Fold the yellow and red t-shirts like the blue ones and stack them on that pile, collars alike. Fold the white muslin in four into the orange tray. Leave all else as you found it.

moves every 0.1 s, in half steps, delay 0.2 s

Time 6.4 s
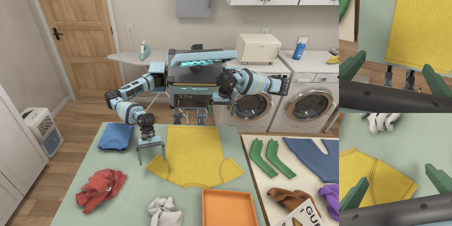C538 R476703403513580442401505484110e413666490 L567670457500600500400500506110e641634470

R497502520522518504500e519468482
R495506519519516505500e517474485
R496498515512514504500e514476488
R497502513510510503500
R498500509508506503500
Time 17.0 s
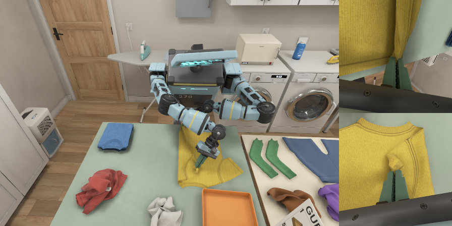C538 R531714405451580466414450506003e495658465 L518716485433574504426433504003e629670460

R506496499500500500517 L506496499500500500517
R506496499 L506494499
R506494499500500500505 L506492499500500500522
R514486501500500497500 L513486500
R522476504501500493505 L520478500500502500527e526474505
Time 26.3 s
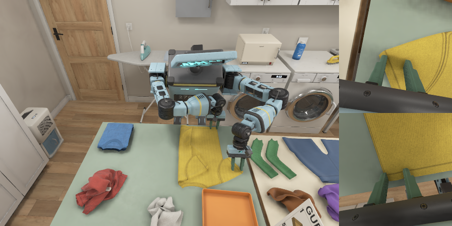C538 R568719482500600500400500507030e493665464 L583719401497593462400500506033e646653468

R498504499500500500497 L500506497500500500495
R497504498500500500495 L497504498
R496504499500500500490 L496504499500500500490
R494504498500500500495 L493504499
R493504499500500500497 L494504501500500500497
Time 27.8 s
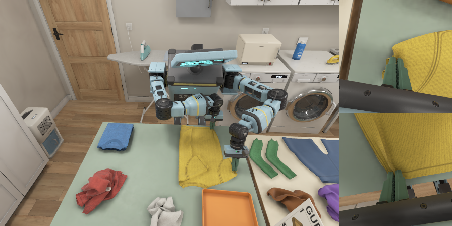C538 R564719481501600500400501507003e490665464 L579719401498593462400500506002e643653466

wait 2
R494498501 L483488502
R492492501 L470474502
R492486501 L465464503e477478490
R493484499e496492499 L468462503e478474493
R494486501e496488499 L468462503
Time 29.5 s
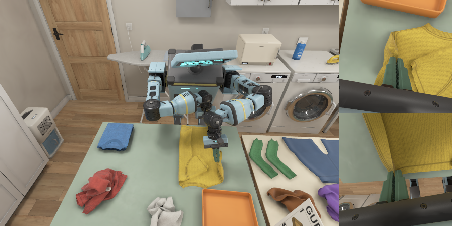C538 R559712482523597498403523506003e473666463 L554701403515591462402519507002e615642458

R492502501498500476500 L459516504498500483500
R493504499497500475500 L458516503498500486500
R493504499498500476500 L460516502498500486500
R494502501499500484500 L476510502
hold
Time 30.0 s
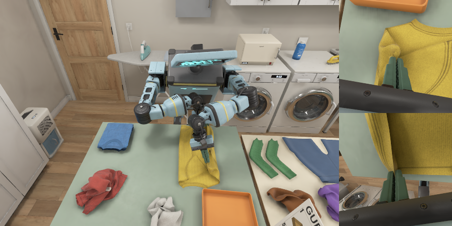C538 R557713482544590497410544506003e459674465 L542704404529587461406533506002e596643457

L503500500500500500500
R503500500
hold
hold
R492504501499500492500 L487510500499500494500
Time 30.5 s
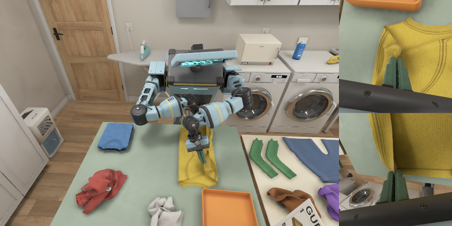C538 R556713482550587497414550506003e454677467 L539705404532586460407537506002e591644457

R483506502499500484500 L474520500499500489500
R474508500499500482500e448522525 L465526503500500487500
R477508500499500482500 L468524503500500487500
R479508501499500482500 L470524502498500486500
R480506503498500483500 L472522501497500488500e444516517
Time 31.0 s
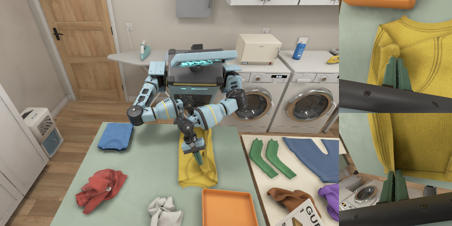C538 R553714482558582496419558506003e447681470 L535709404537584460410543506002e583647458

R487504500499500489500 L480514503e469510511
Le490502503
hold
hold
hold
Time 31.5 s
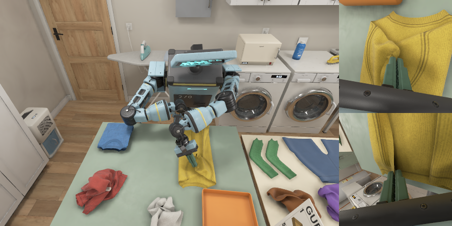C538 R549715482567574496426567505003e437686476 L529713405544580459413550505002e573651460

hold
hold
hold
L500500500501500498500
Le501512498
Le506524495
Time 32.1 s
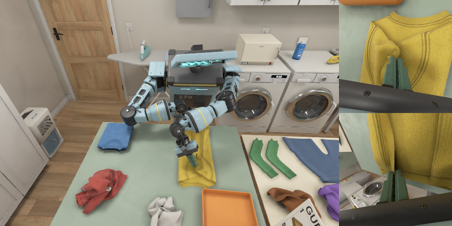C538 R549715482567574496426567505003e437686476 L529713405544580459413550505002e573651460

R497500500 L498502499
R484502501 L488502499
R472502504 L479502501
R478500503 L483500502
L493500502
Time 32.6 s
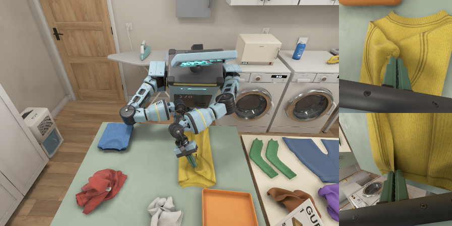C538 R547716482567574496426567505003e436686477 L528714405544580460414550506002e572655460

hold
hold
R500500500499500502506 L500500500500500500510
L500500500500500500507
R500498500500500500509 L500498500500500500508
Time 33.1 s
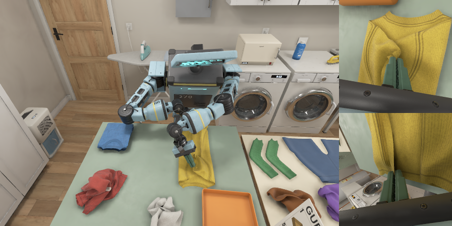C538 R545716483567574496426567505003e433686478 L526714405544580460414550506002e570655461

R500496500
L500498500499500502500
R496500499500500513500 L494500501499500507500
R493502499502500524500 L492500501502500514500
R493502499502500530500 L489502501503500520500
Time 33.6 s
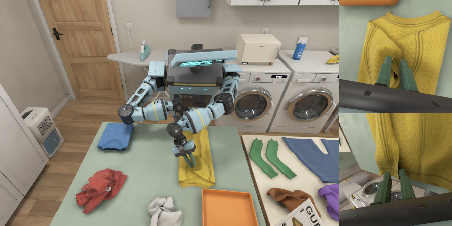C538 R545715483566575496425566505016e433685478 L526713405543581459413549505016e571655461

R493502499503500532500 L488502503503500520500
R490502500503500532500e547454468 L488502503501500518500
R490502500503500532500e545454471 L485502503501502518500
R487502500503500532500 L479502504503500522500
R486502499503500532500 L471502505502500527500
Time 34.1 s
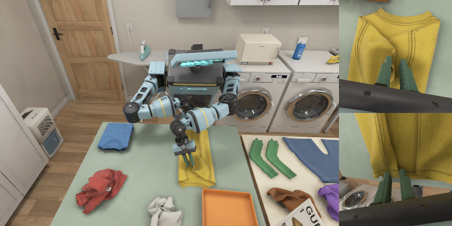C538 R543716482542591497410542506016e443675470 L523714405529587461406534506016e576655459

R483504499504500534500 L468502506501500528500
R484504501503500535500 L466500504501500528500
R484502501503500535500 L466500504504500528500
R483496499503500532507 L469498507502502527507
R478476498503500520500 L487476513501502521500
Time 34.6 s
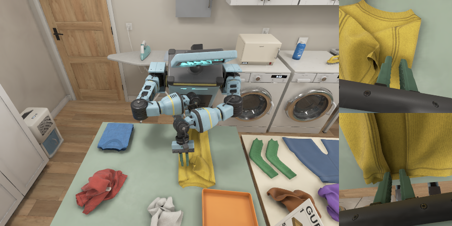C538 R539716482512599499401512506016e456666465 L515714407507592462401510506016e582656457

R478452496501500506507 L505450519501500516514
R476440494 L513436523501500511500
R478442496e477462507 L514442521501500511500
R487464497 L510466513
hold
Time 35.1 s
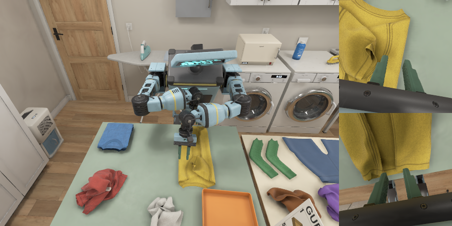C538 R533706481500600500400500507030e459658464 L514703411491592463400493507030e591654455

L500500500
hold
R496500499 L506502499500500500495
R476494494 L530512498500500497500
R456488491 L557522491501500493494
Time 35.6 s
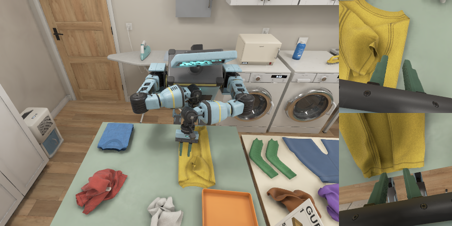C538 R532703481500600500400500507030e457655465 L515701412490592463401491507027e595652455

R446486488 L571528489501500493500e557502498
R446484488 L573528491501500493494
R446484488 L575526492501500493500
R443486489499498502500 L569528493501500493500
R446492488499490502500 L543526493499500494500
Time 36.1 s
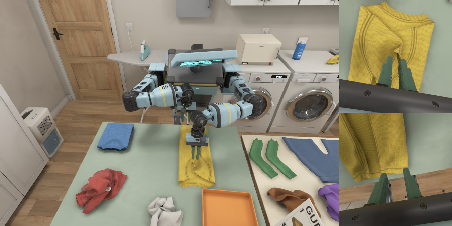C538 R520699478501600500400501507030e445654469 L531706410495593463400497507013e606653455

R451498492499482502500 L514526495
R452500493500478500500 L500526497
R452500490500476500500 L495522496
R448498485499472502500 L480514500
R443496479499470502500 L462504501
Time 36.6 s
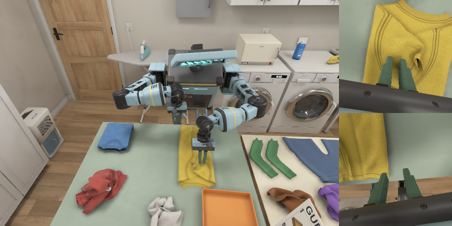C538 R506698476501600500400501493030e431655476 L538713409498593463400500507013e613657455

R440496476500468500500 L453500502e452498496
R440496476500468500500 L453500502e451492498
R443496476499468502500 L453500502e454496500
R443496476499468502500 L453498502
R442496478499466502500 L453500502
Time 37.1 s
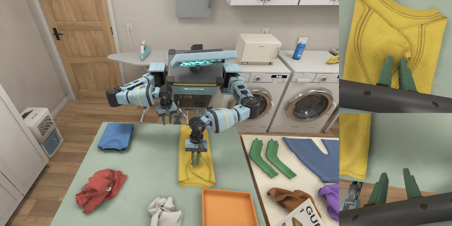C538 R491697470501600500406501465030e418658485 L528715409498593463400500507013e604657455

R440496476499466502500 L453500502
R441496475499468502500 L453500502
R446496476499468502500 L459498501500500500505
R460496469496472499500 L480488500
R475498463490474497500 L502474497500500500504
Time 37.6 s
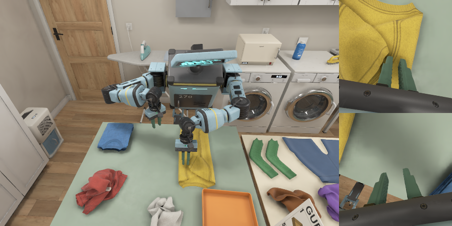C538 R476696464500600500421500438030e409660495 L515715409498593463400500507013e591658455

R485500461488476496500 L516466495
R487500462488476496500e494496511 L515466497499500502504
R485500461486476495500e493498512 L514466498
R485500461486476495500 L514468498500500500505
R485500461488478496500 L514470498
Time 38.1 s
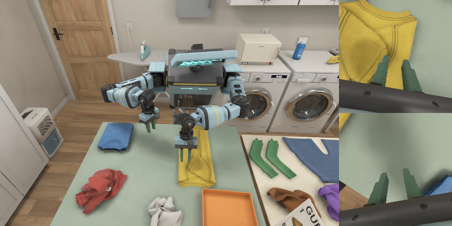C538 R470695454505600492438497421030e406661500 L516707409497593462400500507025e590656455

R485500463488480496500 L514468495e512476501
R490502477491486498500 L510480497
R496500492
hold
hold
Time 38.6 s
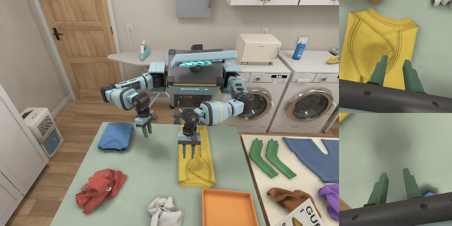C538 R467696445511598484452491413030e404662502 L519700408497593463400500507030e594651456

R510502487500496497500 L509502495498512499500
R521504473498492496500 L519500492498526496500
R526504467497492498500 L526500490498532496500
R523504467497492498503 L526500490498532496500
R522504469497490498500 L526500490498532496500
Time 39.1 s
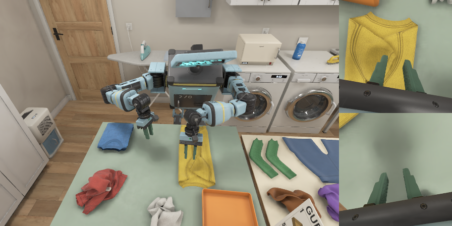C538 R469696442513598483455491411030e406663500 L522700407494592462402502519030e597651455

R522504469497490498500 L525500491498532496503
R522504469497490498500 L525502491497532498500
R523504467497490498500 L526502490498532496500
R523504467497492498500 L524500488498532496500
R522504469497492498500 L523500490500532497500e530498503
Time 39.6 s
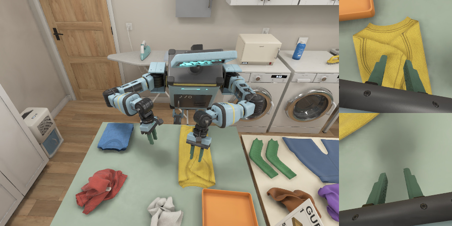C538 R475697433517597482463490408033e411664493 L529701404486592463412505547033e607653455

R522504469497490498500 L523500493500532497500
R523504467497490498500 L526500490497532498500
R523504467498492496500 L526502490497532498500
R523502467498492496503 L523500490498532496500
R522504469497490498500 L523500490498532496500
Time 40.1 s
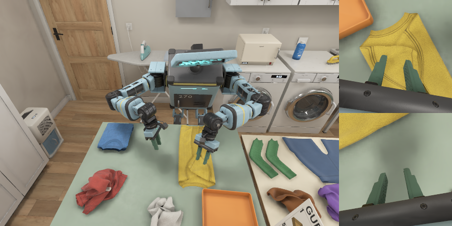C538 R482698424521596482471488405033e417665487 L535701402477592467430509571033e616654456

R522504469497490498500 L523500490498532496503
R522504469497490498500 L526500490498532496500
R522504469495492496500 L525500491498532496500
R522504469495492496500e522498482 L526502490498532496500
R522504469497490498500e526498480 L525500491497532498500
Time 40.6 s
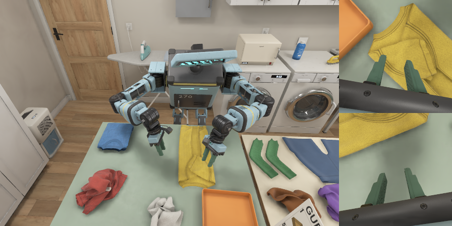C538 R488699416525595482479487403036e423666481 L542700399471592473455512588036e621656457

R523504467497490498500e525496481 L525500491497532498500
R524504468497492498500e529502479 L524500488498530496500
R522504469497492498500e526502482 L523502490498532496500
R520502467497490498500e529502482 L523498490498532496500
R522504469497490498500e528500484 L525500491498532496500
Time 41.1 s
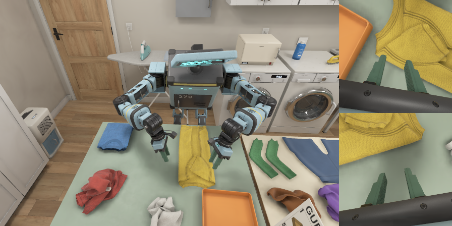C538 R494700407530594481487485402036e430666476 L548700396467592480483515597036e625658458

R524506468498492496500e533502480 L521502489498530496500
R529520462504496498500 L509518482505518496500
R536534457511498499500 L491532475511506499500
R538542454516500499500 L482542471514500498500
R537540455516500499500 L482540471514500498500
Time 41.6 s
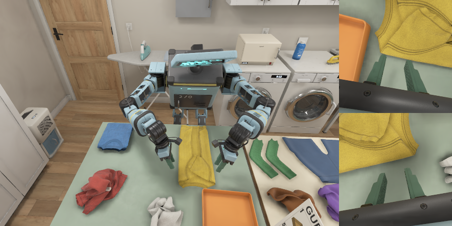C538 R501703398533593485494486401036e440667471 L553703393465593489507514599036e624659458

R531532466510500500500 L486530479511500499500
R522524474507502501500 L491522485508498499500
R517518478507502501500 L493518487508498499500
R519518479507500501500 L491518485506500499500
R513514487 L495514491503500500500
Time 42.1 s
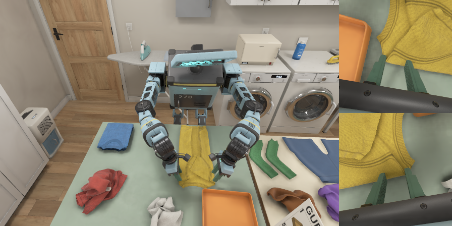C538 R510711388534594495493498400036e463667463 L549711387466594500506503600036e607663455

hold
hold
hold
hold
hold
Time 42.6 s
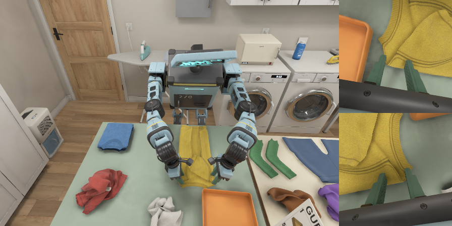C538 R512713386534594498494500400036e477665463 L548714385466594502507500600036e599664454

R502508501 L499506502503500500500
R500516503503500500500 L498514503
R500520503 L495520504
R503518502 L498520503503500500500
R503518502 L498518503
R502518504 L495516504
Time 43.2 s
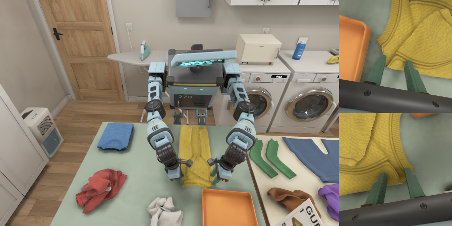C538 R512716386534594499494501400036e478666463 L547716386466594503507499600036e598665455

R502516504503500500503
R502516501503500500503
hold
hold
hold
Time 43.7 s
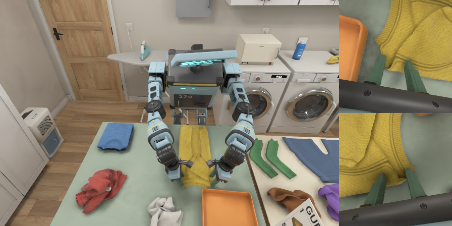C538 R512717387535594499493502400038e478667463 L547718386466594504506498600036e597667455

hold
R500516503500500500490 L499508502501500498493
R501516506500500500490 L498508506501500498490
R500516503499500502497 L499508504500500500494
R502516504502500501490 L500508503502500501490
R501514506 L499508504
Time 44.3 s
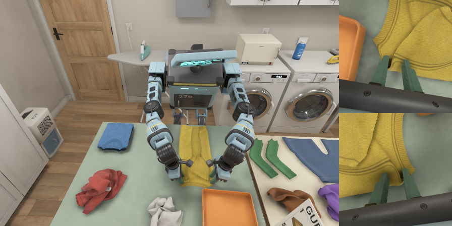C538 R513717388535594499494502400025e475668463 L547718388467594505507497600024e598667455

R500514503500500500493 L499508504500500500495
R499514504 L498508506
R499514504499500502496 L499508504500500500496e516496502
R501514506 L501508506
R499514504500502500500 L501508506500500500495
